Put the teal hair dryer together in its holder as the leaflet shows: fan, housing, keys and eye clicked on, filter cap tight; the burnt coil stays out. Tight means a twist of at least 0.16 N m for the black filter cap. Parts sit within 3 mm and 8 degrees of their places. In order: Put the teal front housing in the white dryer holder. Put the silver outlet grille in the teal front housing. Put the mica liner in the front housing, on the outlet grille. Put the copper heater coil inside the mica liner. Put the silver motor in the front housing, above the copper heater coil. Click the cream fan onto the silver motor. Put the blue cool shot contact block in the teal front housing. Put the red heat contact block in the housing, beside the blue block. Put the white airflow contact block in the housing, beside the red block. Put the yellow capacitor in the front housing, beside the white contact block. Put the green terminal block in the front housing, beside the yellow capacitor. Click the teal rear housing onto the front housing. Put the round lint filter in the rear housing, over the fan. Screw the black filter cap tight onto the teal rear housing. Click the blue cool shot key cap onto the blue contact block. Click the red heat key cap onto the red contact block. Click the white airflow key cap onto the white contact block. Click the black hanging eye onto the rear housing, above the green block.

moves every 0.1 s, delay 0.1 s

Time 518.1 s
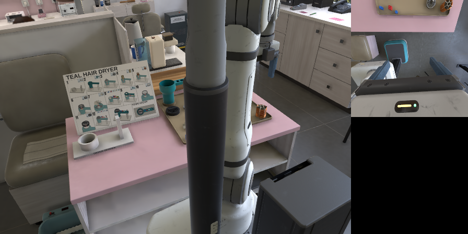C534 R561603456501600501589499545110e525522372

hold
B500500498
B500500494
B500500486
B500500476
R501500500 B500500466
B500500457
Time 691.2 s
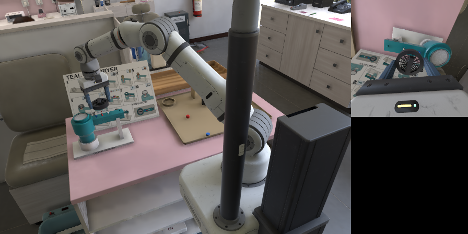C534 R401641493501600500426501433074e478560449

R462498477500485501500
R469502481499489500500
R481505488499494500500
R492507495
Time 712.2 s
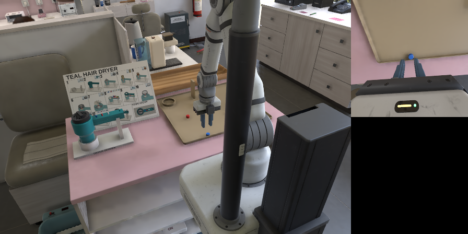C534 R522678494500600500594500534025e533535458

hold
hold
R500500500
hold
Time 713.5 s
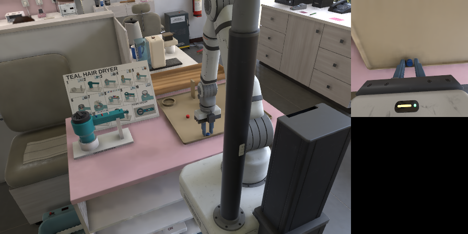C534 R523688494500600500593500536025e530541467

hold
hold
R500500500500500500475
hold
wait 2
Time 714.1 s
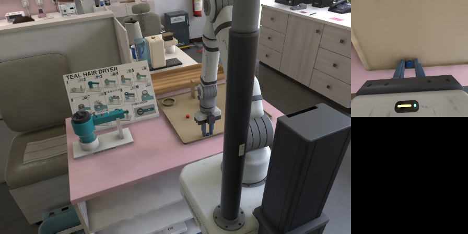C534 R522689494500600500593500536019e530541468

hold
hold
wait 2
R499491500
R496481500500498500500
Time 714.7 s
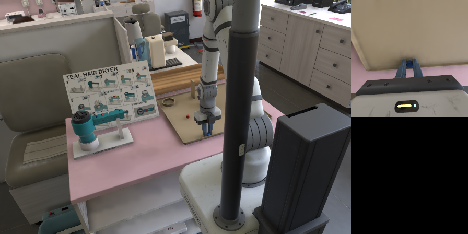C534 R522689494500600500593500536017e530541467

R483472499500492500500
R468469499500485500500
R455472500500481500500
R450477500500481501500
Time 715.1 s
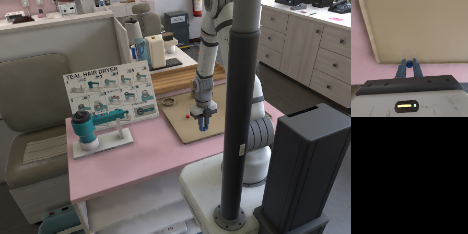C534 R516679494500600500589500546017e529536458

R448481501500481501500
R447481500499481501500
R447481500499480500500
R447481500500481500500
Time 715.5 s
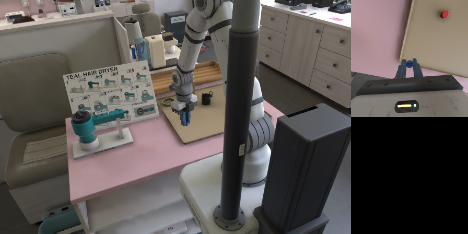C534 R492669493500600500571500571017e520533449

R447481500500481501500
R447481500500481501500
R448481500499481501500
R448481500499481501500
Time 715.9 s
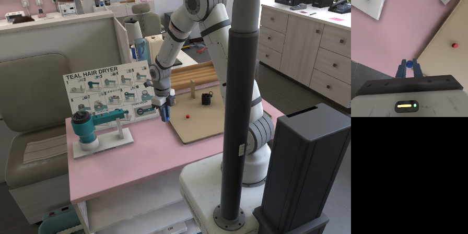C534 R470661492500600500549499587017e513535446

R447480500500481501500
R447480500500481500500
R447481499500481500500
R447481500500481501500
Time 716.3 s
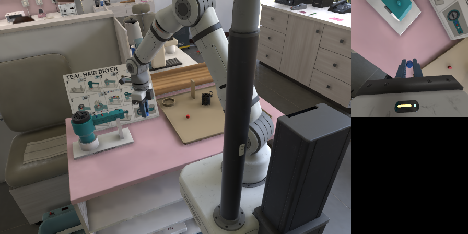C534 R451653491501600500527500596017e506537445

R447481500500481501500
R448481500500481501500
R447481500500481500500
R447481500500481500500
